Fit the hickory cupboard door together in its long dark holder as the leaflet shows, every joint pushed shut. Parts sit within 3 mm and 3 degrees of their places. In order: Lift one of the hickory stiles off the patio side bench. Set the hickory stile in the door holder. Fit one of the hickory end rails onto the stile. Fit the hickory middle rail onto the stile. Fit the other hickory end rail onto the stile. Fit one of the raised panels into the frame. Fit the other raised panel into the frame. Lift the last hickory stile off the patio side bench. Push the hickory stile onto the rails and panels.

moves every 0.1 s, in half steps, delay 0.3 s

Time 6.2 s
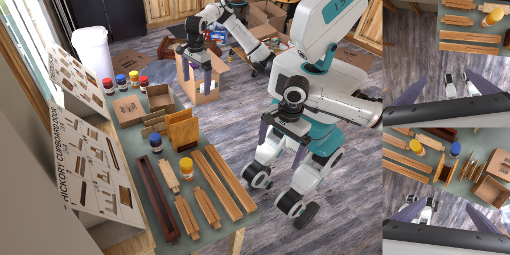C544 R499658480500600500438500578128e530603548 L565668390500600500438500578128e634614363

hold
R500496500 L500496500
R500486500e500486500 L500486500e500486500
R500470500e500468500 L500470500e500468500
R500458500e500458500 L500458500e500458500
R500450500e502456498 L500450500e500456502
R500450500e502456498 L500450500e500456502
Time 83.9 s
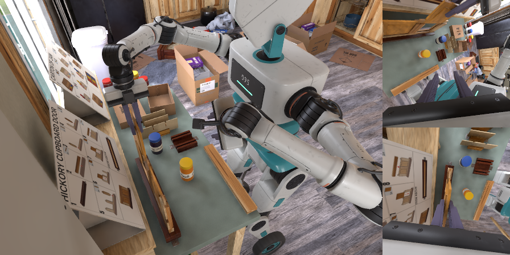C544 R447652404507598484591500541014e468598485 L511636394483571568483430569047e585609313

R500574500
R502572502
R500566502
R500548500
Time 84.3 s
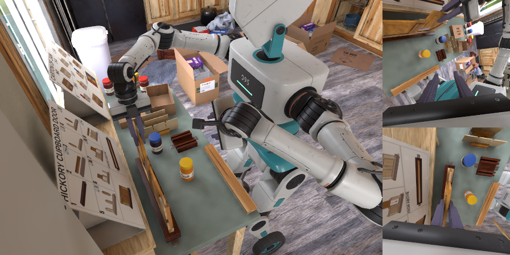C544 R447668404507598484591500541014e466605486 L511636394483571568483430569047e585609313

R500532500e498508496
R502524500
R502518500
R500516500
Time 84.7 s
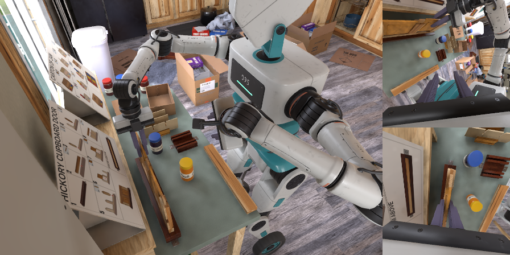C544 R447681405507598484591500541014e465610487 L511636394483571568483430569047e585609313

R500512500
R500508500
hold
hold
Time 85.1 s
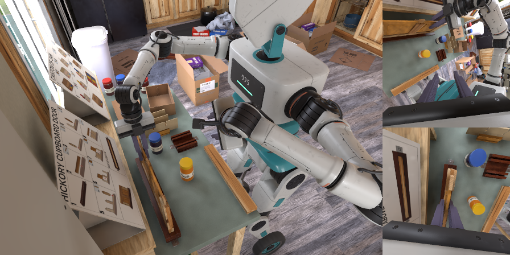C544 R447685404507598484591500541014e464611487 L511636394483571568483430569047e585609313

hold
R500506500502500500526
hold
hold
hold
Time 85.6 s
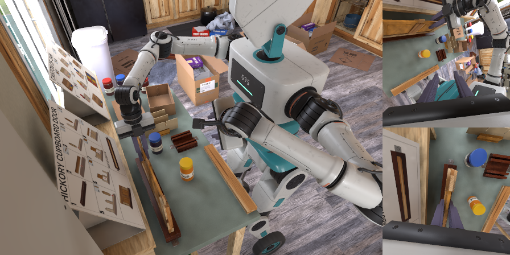C544 R447685404507598484591500541014e464611486 L511636394483571568483430569047e585609313

hold
hold
hold
R500500500
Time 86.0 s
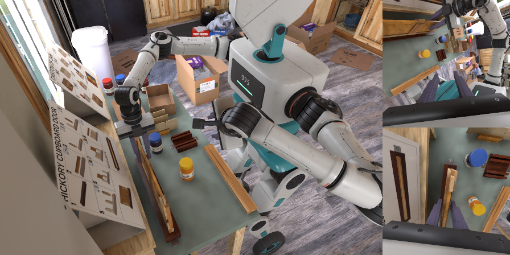C544 R447686404507599484591500541040e464611486 L511636394483571568483430569047e585609313

hold
hold
R500478500 L492486492
R502452500 L480470484
R500428500 L466452475
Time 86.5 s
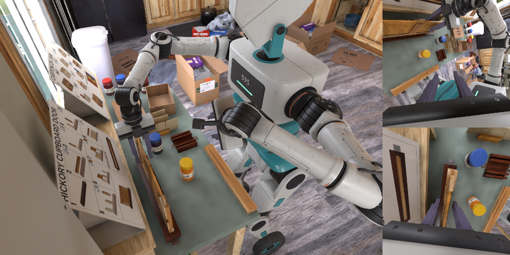C544 R447686404507599485591500541040e464611486 L511636394483571568483430569047e585609313

R506418502500500500522 L459438467
R536436505 L457434465e464470511
R570466511502500500500 L459440467502500500500e466468513
R594498516504500500500 L466452475
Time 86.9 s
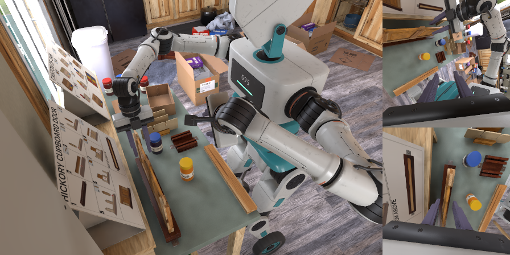C544 R447672404507599484591500541040e466605487 L504626388483571568483430569047e580605314

R604522516504500502500 L474464481
R606536516506500502500e504486508 L484478488
R606540516506500500500e504490496 L490488494
R604546516506500500500e504494488
